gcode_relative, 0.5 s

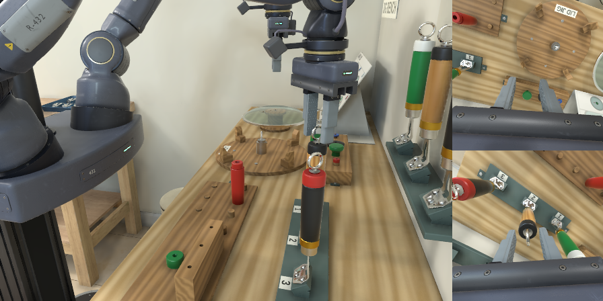R 632 -57 230, 0 -1 -100, -63 78 0, 37. L 510 291 291, 0 0 -100, -19 98 0, 37. Base. Camera 637 -640 421, -26 89 -37, 96 27 -3

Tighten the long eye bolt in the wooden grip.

T1 G91 G1 X0.1 Y-0.1 Z0.3 A0.0 B0.1 C41.1 S36.7
